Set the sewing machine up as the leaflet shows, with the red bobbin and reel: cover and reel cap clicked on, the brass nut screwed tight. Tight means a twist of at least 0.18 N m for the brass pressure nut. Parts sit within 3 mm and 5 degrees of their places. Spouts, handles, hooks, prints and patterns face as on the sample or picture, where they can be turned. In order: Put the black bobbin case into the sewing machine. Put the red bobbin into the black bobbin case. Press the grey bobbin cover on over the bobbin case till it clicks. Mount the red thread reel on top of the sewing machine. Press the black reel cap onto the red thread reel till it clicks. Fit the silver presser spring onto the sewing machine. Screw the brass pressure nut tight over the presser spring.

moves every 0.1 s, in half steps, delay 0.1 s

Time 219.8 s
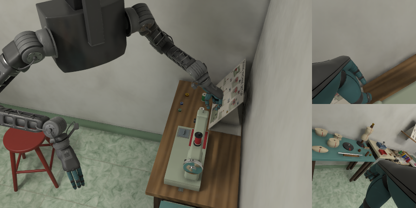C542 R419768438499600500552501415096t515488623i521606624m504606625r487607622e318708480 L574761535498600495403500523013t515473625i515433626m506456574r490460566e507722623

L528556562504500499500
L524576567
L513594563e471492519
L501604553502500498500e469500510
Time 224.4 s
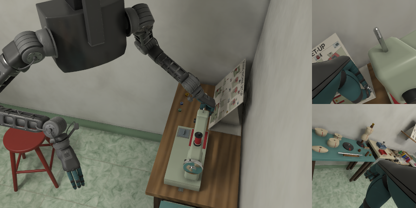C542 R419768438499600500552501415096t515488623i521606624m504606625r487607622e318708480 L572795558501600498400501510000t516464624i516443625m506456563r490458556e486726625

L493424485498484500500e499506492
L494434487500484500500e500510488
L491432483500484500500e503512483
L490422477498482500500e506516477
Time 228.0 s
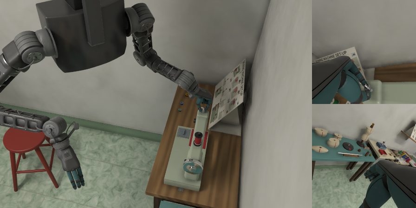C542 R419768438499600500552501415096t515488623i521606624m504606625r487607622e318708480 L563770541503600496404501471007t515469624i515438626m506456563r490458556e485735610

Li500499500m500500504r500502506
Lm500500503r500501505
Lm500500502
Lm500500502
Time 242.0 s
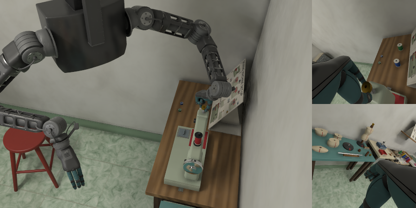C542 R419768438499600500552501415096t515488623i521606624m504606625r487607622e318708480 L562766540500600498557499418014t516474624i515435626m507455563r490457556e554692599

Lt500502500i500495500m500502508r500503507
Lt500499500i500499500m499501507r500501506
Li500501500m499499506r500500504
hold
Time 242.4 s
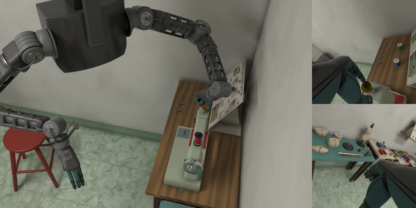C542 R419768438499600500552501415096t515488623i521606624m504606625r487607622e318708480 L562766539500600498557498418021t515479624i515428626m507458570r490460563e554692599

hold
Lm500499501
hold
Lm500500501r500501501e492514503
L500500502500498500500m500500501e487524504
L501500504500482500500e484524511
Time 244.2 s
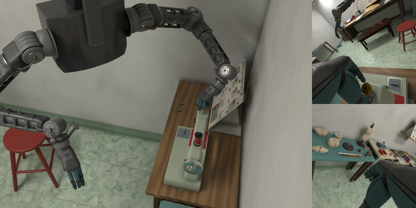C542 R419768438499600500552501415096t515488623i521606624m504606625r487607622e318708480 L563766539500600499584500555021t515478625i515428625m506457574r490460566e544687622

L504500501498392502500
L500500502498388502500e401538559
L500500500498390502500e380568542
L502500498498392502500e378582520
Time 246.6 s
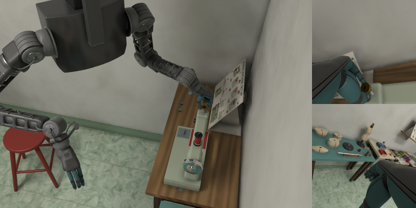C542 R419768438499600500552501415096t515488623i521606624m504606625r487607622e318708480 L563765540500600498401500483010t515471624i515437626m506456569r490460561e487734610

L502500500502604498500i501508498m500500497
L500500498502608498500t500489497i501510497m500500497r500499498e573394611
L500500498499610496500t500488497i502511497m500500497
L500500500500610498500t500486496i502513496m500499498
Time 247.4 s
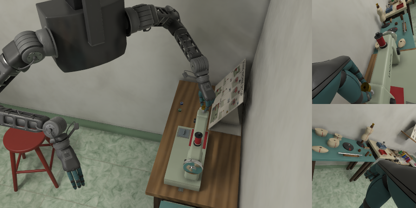C542 R419768438499600500552501415096t515488623i521606624m504606625r487607622e318708480 L563766540501600499456501590010t515471624i515437626m506455563r490457556e520691641

L502500500500570500500t499493498i501508497e527504481
L500500500500570500500t499490497i501510497e504546479
L498500500500580498500t499488497i502512497e503566469
L498500498502594498500t498487497i502514496e532544453
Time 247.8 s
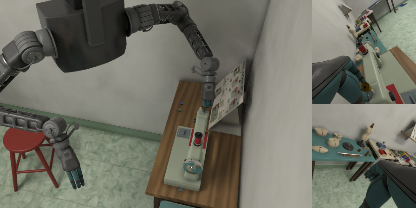C542 R419768438499600500552501415096t515488623i521606624m504606625r487607622e318708480 L563766540501600499511501599010t516471624i515436625m506455562r490457556e528687638

L496500499502606498500t498486496i502516495
L498500498502610498500t499484495i502517494
L498500498502606500500t500482494i503517494
L498500500502598500500
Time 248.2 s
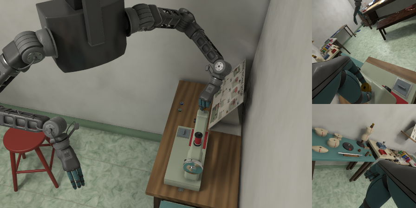C542 R419768438499600500552501415096t515488623i521606624m504606625r487607622e318708480 L563766539501600498571500570010t515471624i515437625m506455562r490457556e538691627

L498498502502594498500e545504435
L498500502502594498500
L498500502504598497500t499486496i502515495
L498498502504604497500t499491498i502510497
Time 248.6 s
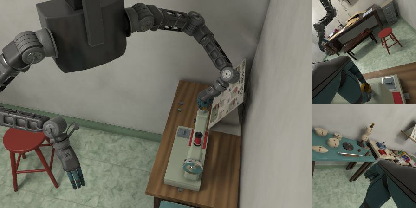C542 R419768438499600500552501415096t515488623i521606624m504606625r487607622e318708480 L563766540501600497599499512010t515471624i515437625m506455562r490457556e548690614

L498498500504606497500t499492498i501508498
L500498500502588498500m500500501e515506459
L500498500502564498500t500490498e515488473
L500498502500536498500t500488497i502510497
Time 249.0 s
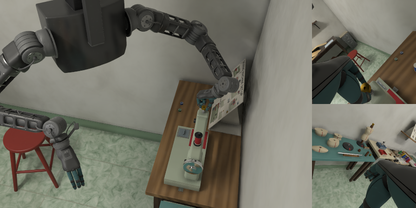C542 R419768438499600500552501415096t515488623i521606624m504606625r487607622e318708480 L563766540500600498584499446011t515472625i515437625m506455563r490457556e551695603

Lt500491498i502508498e495512497
L500500500500502500500e488524502
Lt499495499i500505499e486526502
L500500502500496500500t500499500i499500500
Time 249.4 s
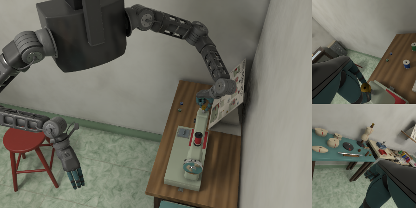C542 R419768438499600500552501415096t515488623i521606624m504606625r487607622e318708480 L563766540500600498575498434011t514472625i516437625m506455563r490457556e551696602

L500500502500486500500t500502500i499498500
L500500500500470500500t500504500i500496500
L500500500500448502500t501507500i500492500m500500502r500501502
L498500498498420502500t501505500m500501505r500501505
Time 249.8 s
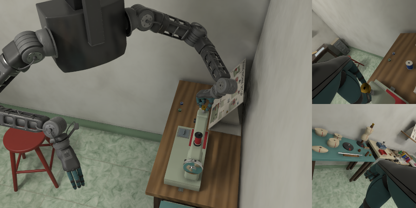C542 R419768438499600500552501415096t515488623i521606624m504606625r487607622e318708480 L563766540501600498581498441015t514474625i515435626m506455563r490457556e550698603

L500500498498400502500m500502507r500501505
L500500500498392502500t500500499m500501507r500501505
L502500500499390504500m500500505r500501505e474474568
L500500498499390504500r500501504
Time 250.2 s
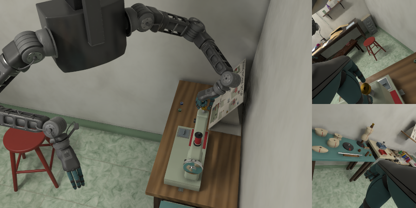C542 R419768438499600500552501415096t515488623i521606624m504606625r487607622e318708480 L563766540501600498600499499022t515479625i515428626m506457571r490458561e548694612

L500500498498392502500m500500502
L500500500498392502500r500501501
L502502500498392502500
L502502500498390502500
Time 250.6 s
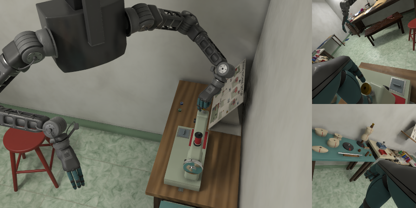C542 R419768438499600500552501415096t515488623i521606624m504606625r487607622e318708480 L563766539501600499573500568022t515479624i515428626m507457574r490460565e538694626

L502500500498392502500
L500500502496394503500e402540540
L500500500498396502500e390562522
L498500498498394502500e384580499
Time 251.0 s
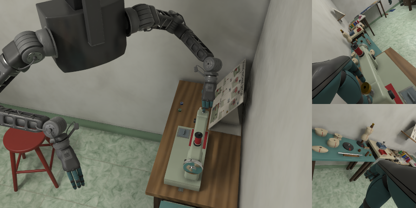C542 R419768438499600500552501415096t515488623i521606624m504606625r487607622e318708480 L563766540501600499508501600022t515479624i515428626m507457574r490460566e520700637

L500500498498392502500
L500500500498392502500
L500502500498390502500
L500500498498390502500e400596398
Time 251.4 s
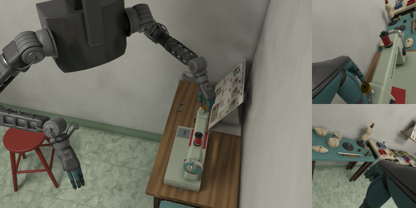C542 R419768438499600500552501415096t515488623i521606624m504606625r487607622e318708480 L563766540500600498439502579022t515479624i515428626m507457574r490460566e497716633

L499502496501390504500t500496501i500506500e435578398
L500500498501392504500e487552417
L502500500500400502500t500496500i500507499e513538428
L500500500502420502500t500494500i500507500e527526448
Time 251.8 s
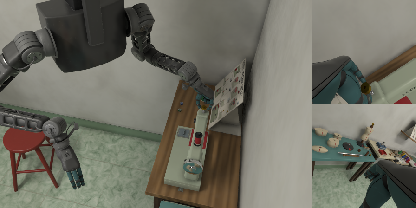C542 R419768438499600500552501415096t515488623i521606624m504606625r487607622e318708480 L563766540500600497401501515017t515476625i515432626m507457574r490460566e483732615

L498502498502446502500t500494500
L500500500502474502500t501500500i500503500e514510479
L500502500t502494498i501506498
Lt502487496i502512495m500500497r500499498
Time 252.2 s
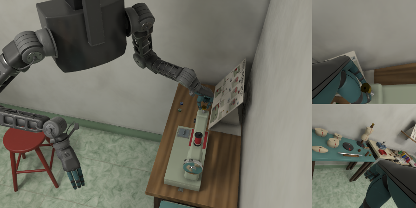C542 R419768438499600500552501415096t515488623i521606624m504606625r487607622e318708480 L564765540501600498403500474012t514473625i515436626m507457574r490460566e486736607

Lt503481494i503516494r500500497
L500500498500502500500t502482495m500500497
L500500500500516500500i502516495m500500497r500500497
L500500498500534500500m500500497r500500497
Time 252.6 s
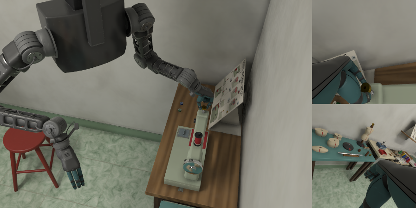C542 R419768438499600500552501415096t515488623i521606624m504606625r487607622e318708480 L564766540501600498403500474010t514472624i516438625m507456571r490460563e486736607

L500500500500564498500m500500497
L500500498502590498500m500500497r500499497e536430607
L500500500502606498500
L500500498500610498500i503517494m500500497r500499497
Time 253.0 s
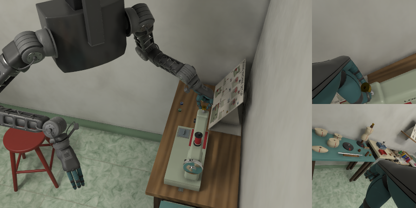C542 R419768438499600500552501415096t515488623i521606624m504606625r487607622e318708480 L564766540501600499401501514009t515471624i515437625m507456567r490460560e490728620

L500500498500610498500
L500500498500608498500
L500500498500600498500m500499498r500499499
L498500500500588498500
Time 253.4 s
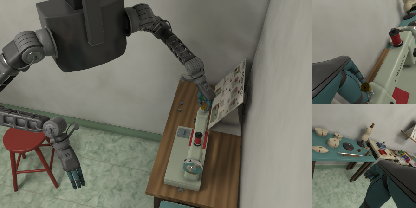C542 R419768438499600500552501415096t515488623i521606624m504606625r487607622e318708480 L563766540501600499431501572009t516471624i515437625m507456565r490459557e508705639

L498500500500580500500e600394492
L500500500500574500500e562452483
L500500500500570500500e523514480
L498500498500572498500e502554475
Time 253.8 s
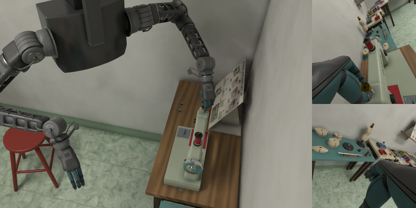C542 R419768438499600500552501415096t515488623i521606624m504606625r487607622e318708480 L563766540501600499490501600010t517471624i515437625m507455563r490458556e528684639

L496500499500586498500t498485495r500499500e511562461
L496500501502600498500
L496500501502608498500
L498500500502610498500
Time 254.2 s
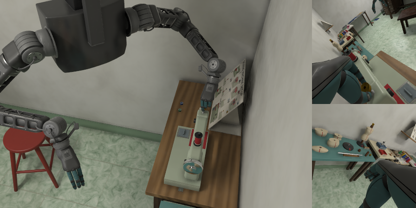C542 R419768438499600500552501415096t515488623i521606624m504606625r487607622e318708480 L563766539501600498546501589010t515471624i515438625m507455563r490457556e531693632

L498500500502602498500
L498498502502594498500
L498500502502592498500e535516437
L500500502502598498500
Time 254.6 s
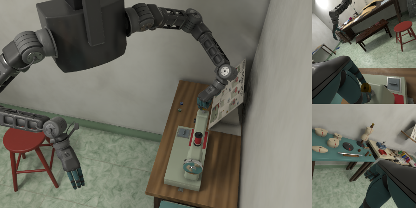C542 R419768438499600500552501415096t515488623i521606624m504606625r487607622e318708480 L563766540501600498593500537010t515472624i515438625m507455563r490457556e546688619

L500500502502602498500
L500498502501606496500t502483495
L500498502501600496500e517514450
L500498502502580498500e518498464
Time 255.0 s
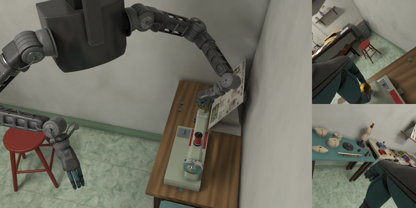C542 R419768438499600500552501415096t515488623i521606624m504606625r487607622e318708480 L563766540500600498595499470010t514472624i515438625m507455563r490457556e550695607

L502498502502552498500
L500498502502526498500
Le491516497
L500498502500500500500t501485496i503514495e486524502
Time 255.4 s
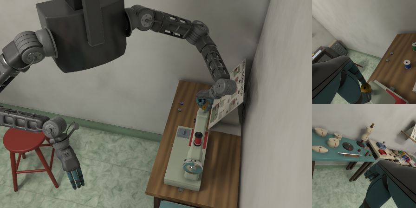C542 R419768438499600500552501415096t515488623i521606624m504606625r487607622e318708480 L563766540501600498575498434010t515472624i515438625m507455563r490457556e552695602

Lt500494499i501506499e488520502
L502498502500494500500t500501500i500499500
L502498500500480500500t500502500i499497500
L500500500500462500500t501504500i500495500
